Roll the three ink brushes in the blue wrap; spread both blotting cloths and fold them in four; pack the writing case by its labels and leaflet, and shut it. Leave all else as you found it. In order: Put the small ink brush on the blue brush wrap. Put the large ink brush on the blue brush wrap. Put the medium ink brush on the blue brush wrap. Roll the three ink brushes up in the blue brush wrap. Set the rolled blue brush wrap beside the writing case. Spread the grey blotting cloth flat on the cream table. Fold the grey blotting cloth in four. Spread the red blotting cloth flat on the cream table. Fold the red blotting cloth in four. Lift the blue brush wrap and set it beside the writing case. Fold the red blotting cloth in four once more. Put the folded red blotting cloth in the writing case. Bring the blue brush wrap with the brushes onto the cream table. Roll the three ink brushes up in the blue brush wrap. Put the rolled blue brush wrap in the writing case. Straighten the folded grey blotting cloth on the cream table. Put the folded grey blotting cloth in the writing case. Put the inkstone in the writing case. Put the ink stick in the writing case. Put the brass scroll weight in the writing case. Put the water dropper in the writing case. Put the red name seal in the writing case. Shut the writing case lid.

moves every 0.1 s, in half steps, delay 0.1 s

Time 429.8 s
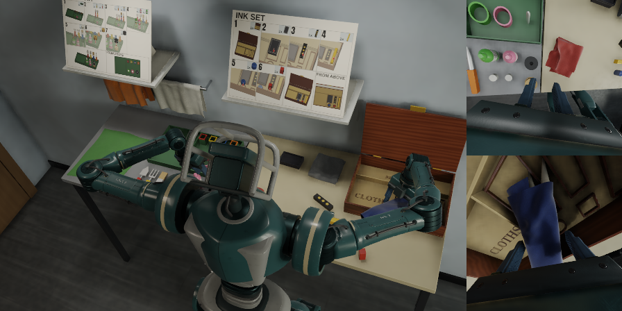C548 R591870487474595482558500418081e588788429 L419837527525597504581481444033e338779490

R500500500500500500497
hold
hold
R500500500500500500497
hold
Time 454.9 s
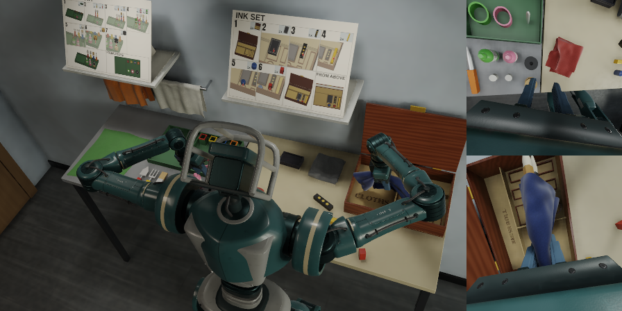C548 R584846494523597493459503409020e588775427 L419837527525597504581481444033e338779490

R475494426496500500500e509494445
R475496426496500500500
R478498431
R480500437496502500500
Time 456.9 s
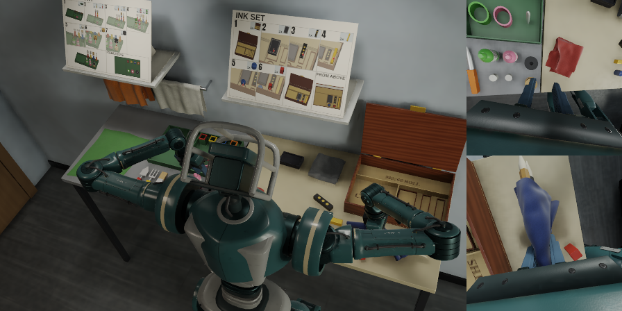C548 R572868456516596479456488411019e590783405 L419836526525597504581481444033e338779490

R507528512498500505500
R507526517500500506500
R507526517498502507500
R507522519498502507500
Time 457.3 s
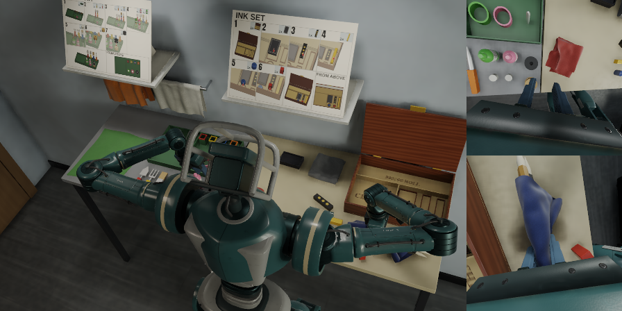C548 R573874459512597477456484411019e590785409 L419837526525597504581481444033e338779490

R506520515500500506500
R506514510
R502506506501500502500
R501502502
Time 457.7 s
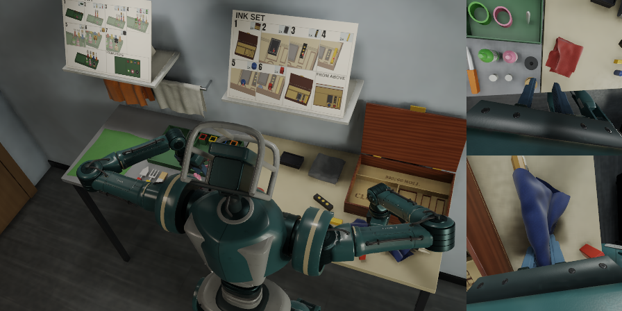C548 R574877461509597477457483411019e590786412 L419836526525597504581481444033e338779490

hold
hold
hold
hold
L511516502499502503500
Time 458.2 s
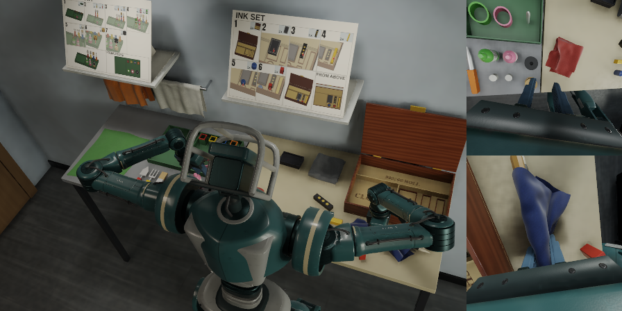C548 R574877461508597477457483412019e590786412 L419837527525597504581481444033e338779490

L524534506500504504497
L535550508498506507500
L540556510499506509500
L542560507497506510500
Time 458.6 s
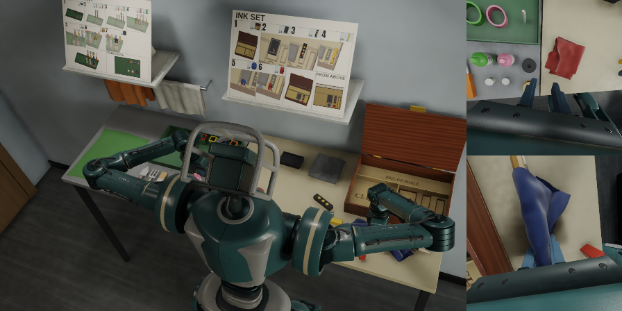C548 R574877461508597477457483412019e590786412 L424844528521598502580484442030e344788500

L540560508497506510500
L535558508499506509500
L529554508498506507497
L522546506498504507500
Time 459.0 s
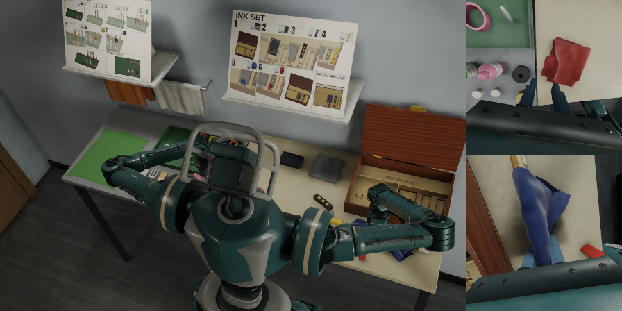C548 R574877461508597477457483412019e590786412 L433858529514599499578488438027e353799509

L517542504498502507500
L512540504498502505500
L512540504498502505500
L510536503
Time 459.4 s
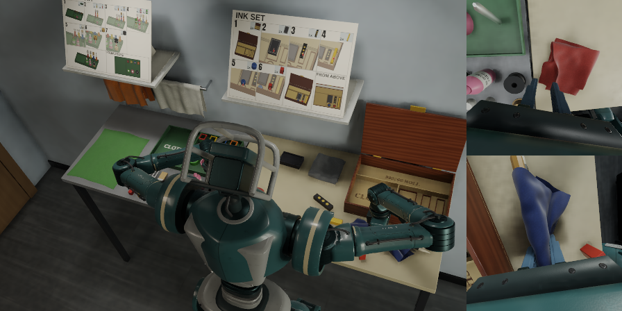C548 R574877461508597477457483412019e590786412 L435866530510599497577490437027e358805512

L508532503500500504500
L505524502500500504500
L505518502
hold
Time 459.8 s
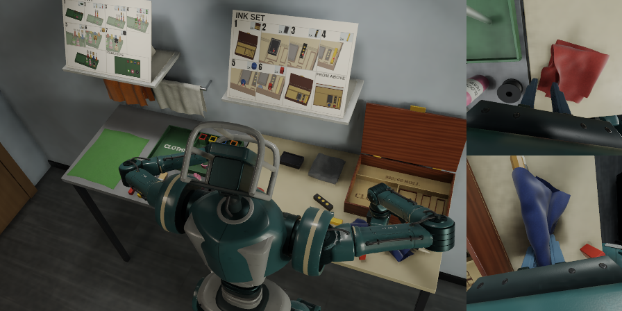C548 R574877461508597477457483412019e590786412 L437872531507600497577492437027e361809513

hold
L500500500
hold
L500502500
L500508500498502501500
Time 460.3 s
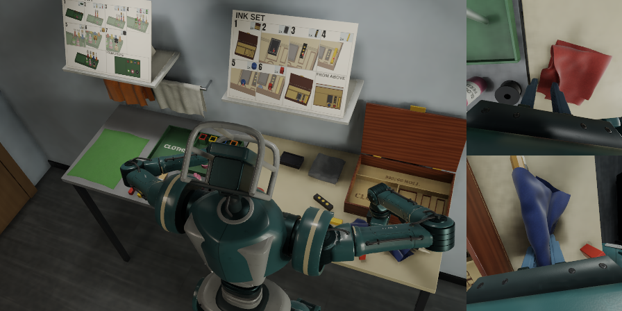C548 R574877461508597477457483412019e590786412 L437873531507600497577493437027e361809513

L502516499
L502520499498500501500
L502522499
L500520500
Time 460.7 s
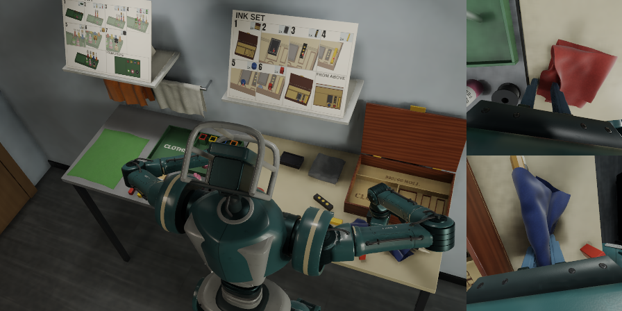C548 R574877461508597477457483412019e590786412 L437876531507600496577492437027e362810513

L500518500498500501500
hold
hold
hold
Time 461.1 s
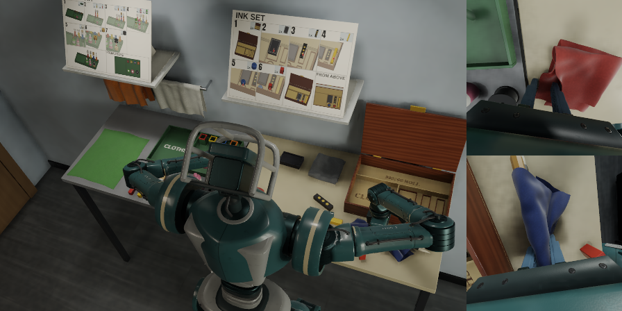C548 R574877461508597477457483412019e590786412 L437878531506600495577492437027e363811513

L501502497500500500495
L503502497500500500489
L505502496
L503502497501500502490
L503504497500500500494
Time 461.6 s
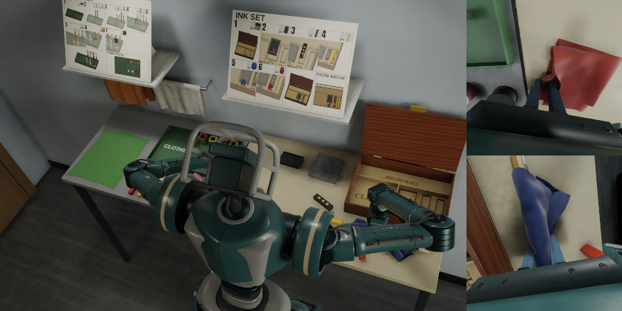C548 R574877461508597477457483412019e590786412 L438878530506600495577492437010e363812513

L503504497500500500495
L503502497500500500495
L503504497
L504502494
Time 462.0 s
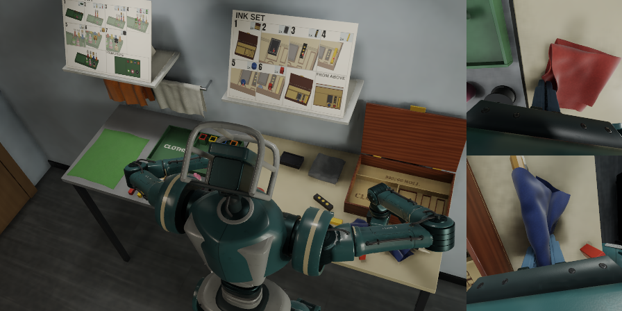C548 R574877461508597477457483412019e590786412 L439878530506600495577492437002e363812513

hold
hold
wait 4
L503492497501500504500
L505480496502500506500
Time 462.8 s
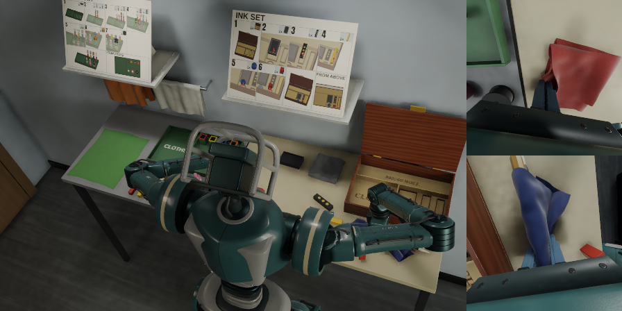C548 R574877461508597477457483412019e590786412 L439878529506600495577492437002e364812514

L509468494503502507500
L510464492503502507500
L512462491504500509500
L512464491504500509500e523492519
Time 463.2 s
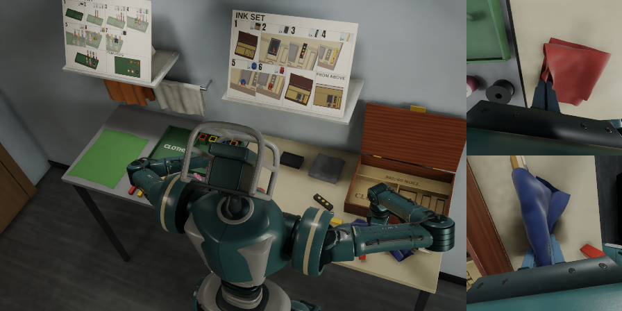C548 R574877461508597477457483412019e590786412 L441872528501600497577497436002e367812516

L515466490504502509500
L517470489504502509500
L522472485503500507500
L525474482503500507500
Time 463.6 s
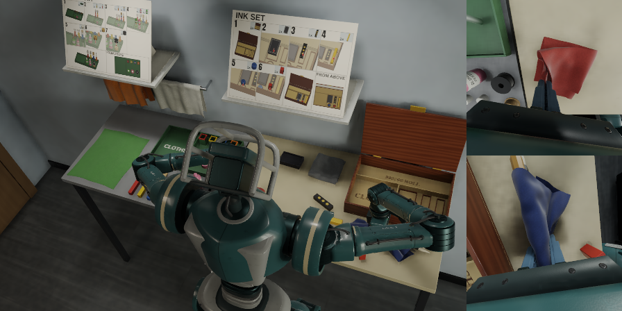C548 R574877461508597477457483412019e590786412 L444865525494600500576504436002e373811520

L529476480503502507500
L531480479503502507500
L530482478503500507500e549498522
L532484477504500509500e551484527
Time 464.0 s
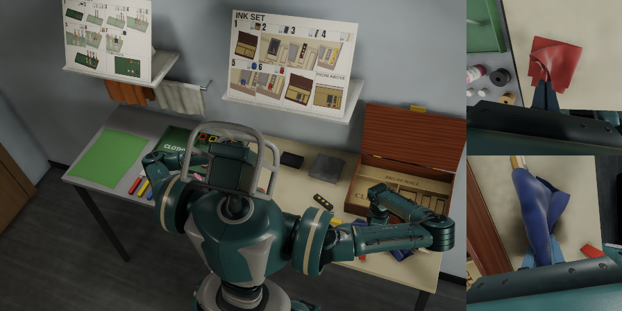C548 R574877461508597477457483412019e590786412 L450860521489599502576510435002e383812524

L534486476504502509500e556478528
L535488475503502507500e557476525
L535490474503500507500e558476522
L535494475503500507500e561476519
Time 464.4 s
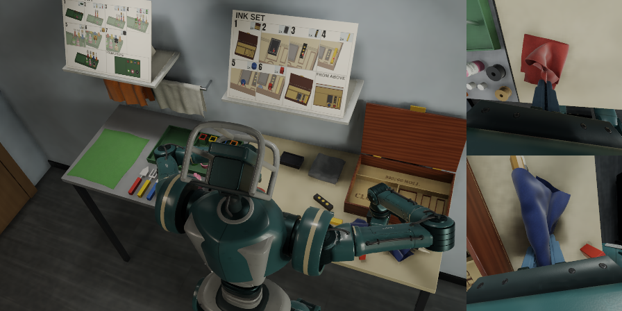C548 R574877461508597477457483412019e590786412 L458857515483598506574517435002e395807530

L535498475503500507500e562476516
L535502475503500507500e565474513
L537504475503502507500e568474510
L537504475503502507500e565474507
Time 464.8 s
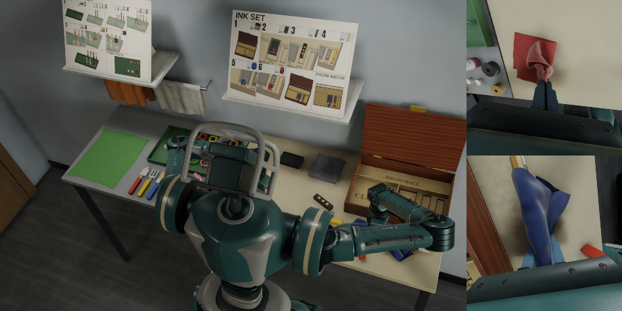C548 R574877461508597477457483412019e590786412 L465857511478597508573522436002e408802533

L535506475503500507500e563476503
L532508477503500507500e562476499
L530510478503502507500e561478496
L531512479503502507500e562476493
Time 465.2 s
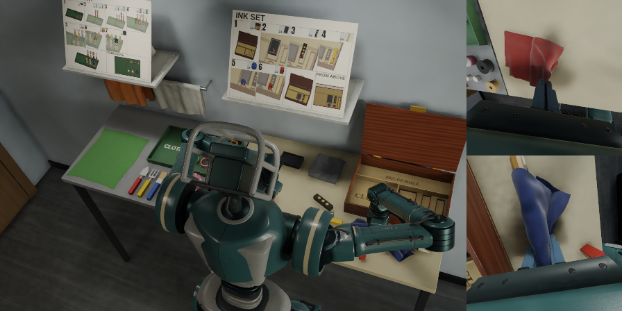C548 R574877461508597477457483412019e590786412 L472858506472595510571528436002e421797533

L529518480504500509500e560486489
L527522481504500509500e557492486
L523522482503500507500e551488487
L520522486502500506500
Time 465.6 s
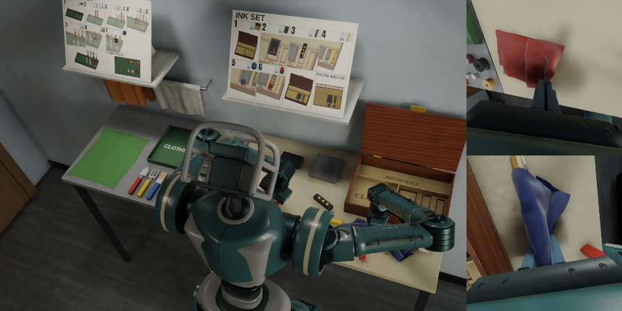C548 R574877461508597477457483412019e590786412 L478862502466593513569534436002e433794530

L517526489
L513530490501502502500
L512534493501502502500
L512534493
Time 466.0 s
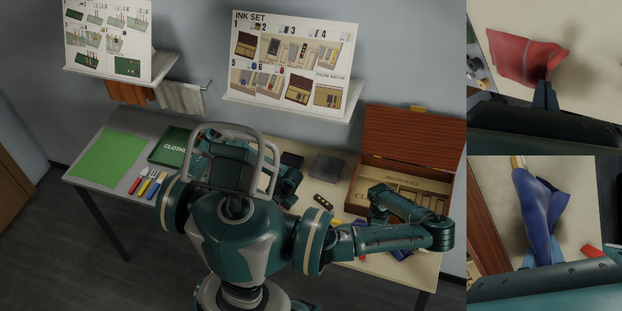C548 R574877461508597477457483412019e590786412 L481868499463592514567537436002e439797527

L509528494
L507520495500500500500
L504510499
hold
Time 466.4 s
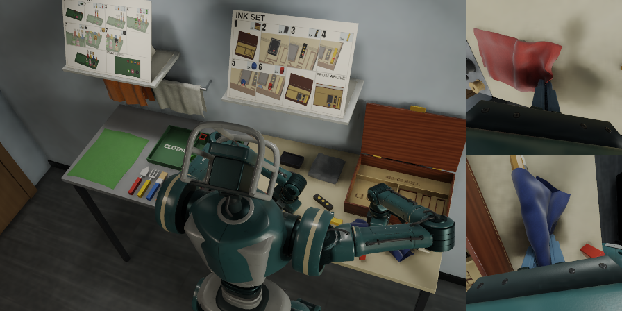C548 R574877461508597477457483412019e590786412 L483873498463592514567537436002e441800526

hold
L500492500500502500500
L504482499
L506474500499502498500
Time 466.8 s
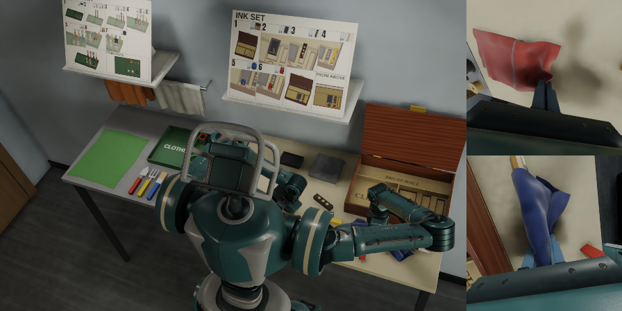C548 R574877461508597477457483412019e590786412 L483872498463592515567537435002e441799526

L506470500499502496500
L507468502497502497500
L508470499497502499500
L510478498497502499500
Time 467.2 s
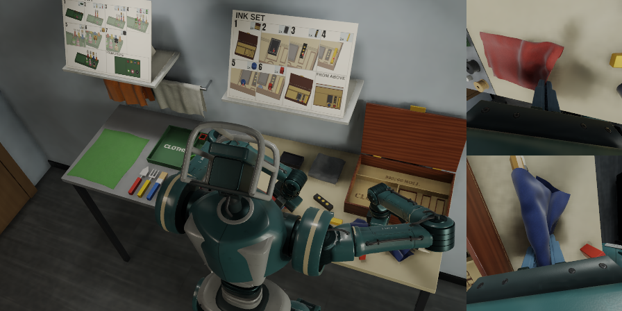C548 R574877461508597477457483412019e590786412 L485865498465593513566535434002e440796527

L509486496
L513496495498504501500
L516506492
L519514488498504501500
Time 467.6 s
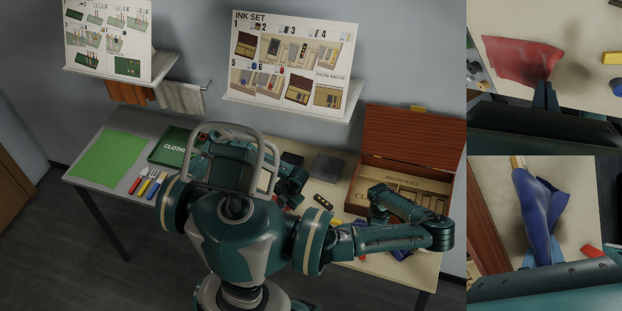C548 R574877461508597477457483412019e590786412 L487864497465593513565534432002e442796526

L521518488e523504487
L517516489500504500500
L513512490
L507508495
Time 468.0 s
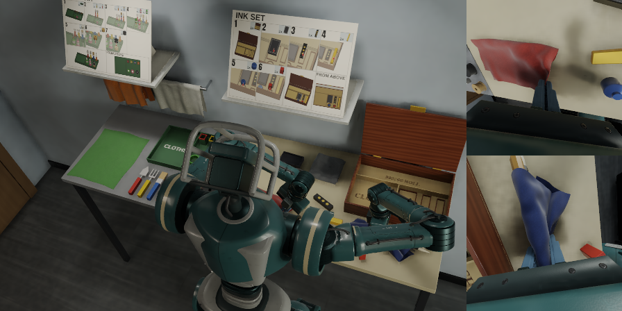C548 R574877461508597477457483412019e590786412 L491867495465593514563534430002e446797523

hold
L500500500
hold
R500500500500500500510 L500502500
L499510498499498498500
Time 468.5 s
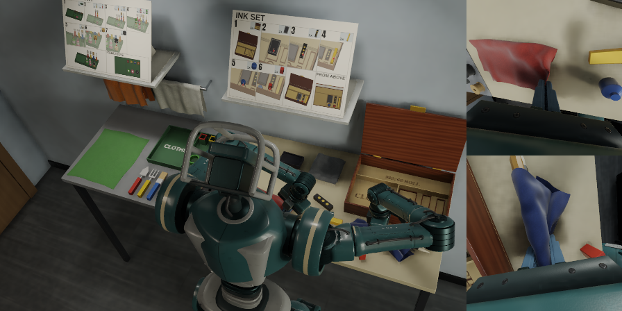C548 R574877461508597477457483412020e590786412 L491868495465593514563534430002e447797523

L499522498
R500500500500500500493 L500530496499498496500
R500500500500500500497 L500534496500496496500
L500530496500496496500
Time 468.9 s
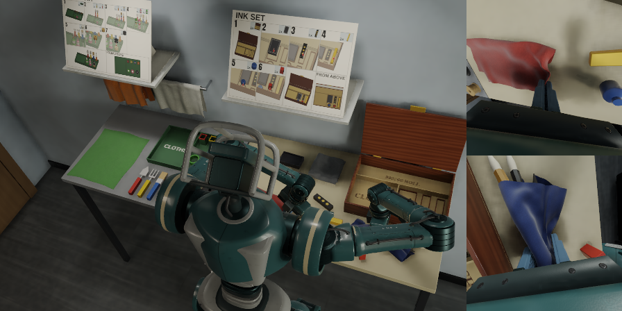C548 R574877461508597477457483412026e590786412 L491872494467594513565532431002e446801523

R500502500500500500505 L501522497499498496505
L502512499
R500500500500500500506 L502506499499500498509
L502502499499500496500
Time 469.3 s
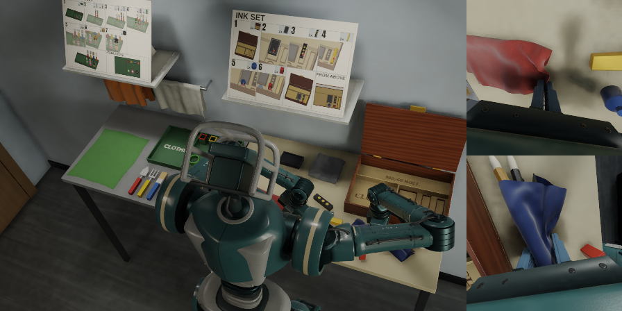C548 R574877461508597477457482412034e590786412 L491877494469594512567531432008e446803522

R501500502500500500504 L502500499499500496504
L502500499
R501500502500500500503 L504500499499500496500
R500498500 L507500495498500494500
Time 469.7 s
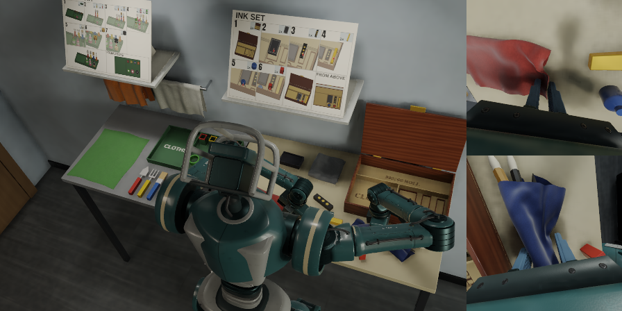C548 R574877461508597477457483412044e590786412 L492877493471595511567529432016e445803523

R501494502502500499500 L510498492497500493500
R499486503 L515498488497500493500
R499482503503500501500 L516498487496500491503
R497478503 L515498488496500491500
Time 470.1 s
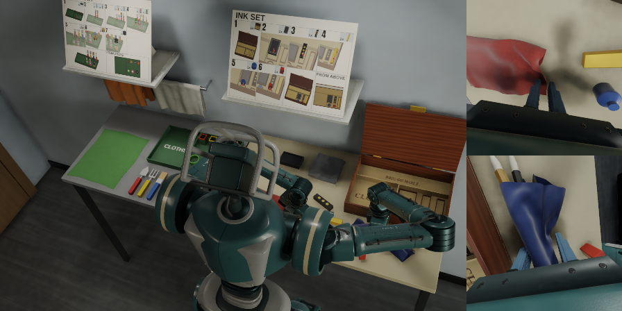C548 R574875462509597478457484411045e590785411 L494876491476597509569524431016e445803523

R497474503503498501500 L510494492494500491500
R498466505505496502500 L503486497494504490500
R500460504506494504500 L498476501496508489500
R497452503508490505500 L495466504496512489500
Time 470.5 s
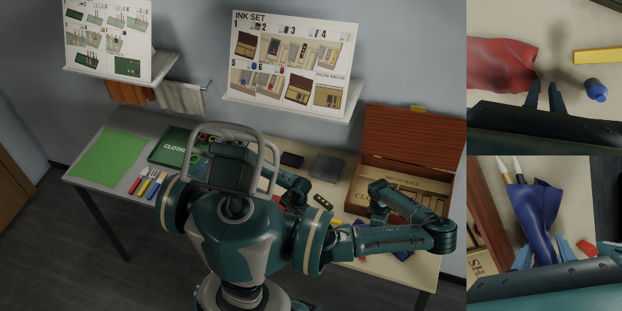C548 R574869463507598481459486410045e590783407 L496874490483598506569516429019e441802525

R497448503509488505500 L496458506494516491500
R499454503508488505500 L496462506495516493500e481472516
R499466503506490504500 L496470506498512494500
R501482502503494503500 L497482503499506496500
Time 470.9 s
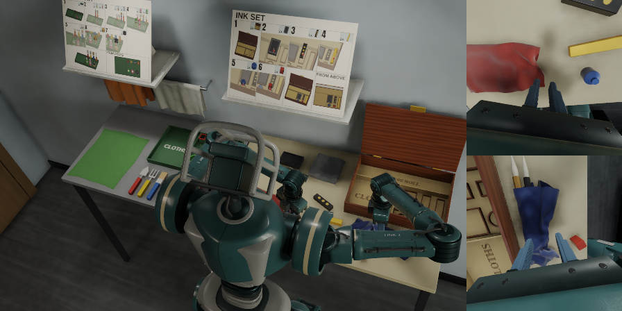C548 R573859463505599487466490406045e590782400 L495867491490599504562510422019e437797528

hold
R500500500
hold
R498500501
R494498502501492502500 L493500503500504500500
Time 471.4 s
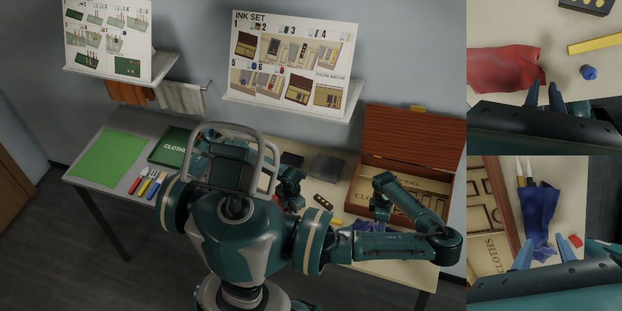C548 R573858463504599488468490406045e590782400 L495865492491600504561509421019e436797528

R487494505503484501500 L485498506499510498500
R484492508503478503500 L480496510497512497500
R480490510501474504500 L478494511497514497503
R478490511501470504500 L477494511499514498500
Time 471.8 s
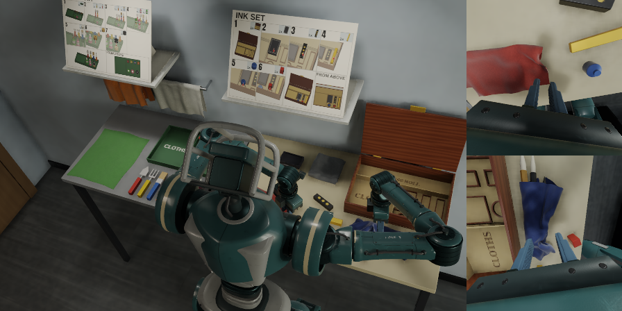C548 R571856465504599490480491402045e590782401 L492865493493600503556507417019e432796530

R478488511504468505500e499492509 L475494512499516498500
R477488511504468505500e500490506 L471494514497518497500
R475488512504466505500e501494508 L470492516497518497500
R473488513503464503500e501496513 L469492514499518496500
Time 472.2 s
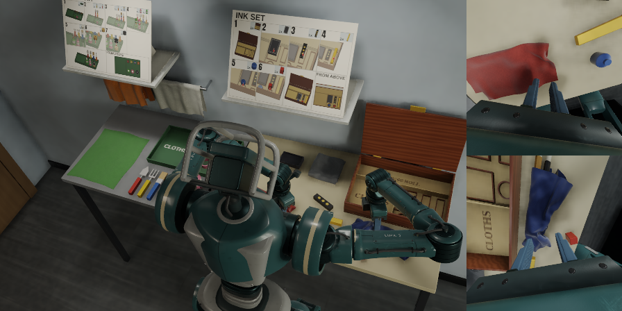C548 R566854467503600493503493400045e590780402 L486863495495600502545504411022e424795532

R473486513504462505497 L469492514499520496500
R470488512504460505500 L467494515499520496500
R471488514503460503500 L468494517499520496500
R471490514503460503500 L468494517499520496500
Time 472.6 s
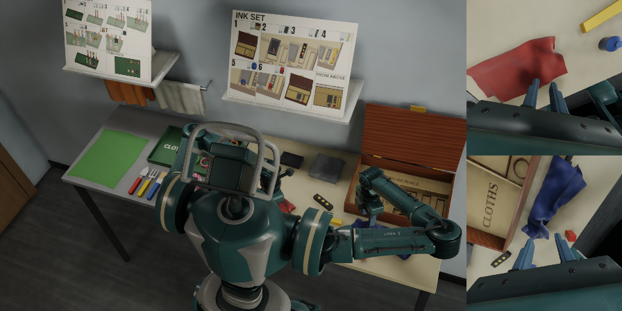C548 R560851470501600496531496405042e590779405 L479862499498600502532502405022e415793534

R469490514503462503500 L467494515499520498500
R469492514503462503500 L469494514499518498500
R469494514503462501500 L471496514499518498503
R469496514503462501500 L473498513500516500500
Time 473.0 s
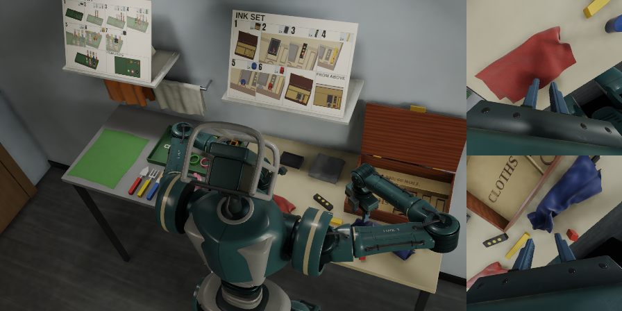C548 R553849473500600499556499417042e590779410 L473860502500600501519501402022e406791535

R469496514502464499497 L473498513500516500500
R468498512502464499500e499490530 L474500510500516500500
R466500513502464499500e497490536 L474500510500516500500
R465502514502464499500e496492538 L474500510500516500500
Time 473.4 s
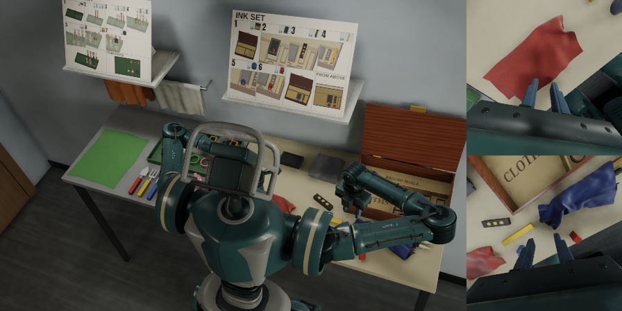C548 R547849475500600500576500435039e590777417 L467860504501600501507501400025e399790534

R463502515500462500500 L474500510502516499500
R462502513500462500500 L474502510502516499500
R460504513502462499497 L474502510503516501500
R458504514502462499500 L473502508501516502500e473488496
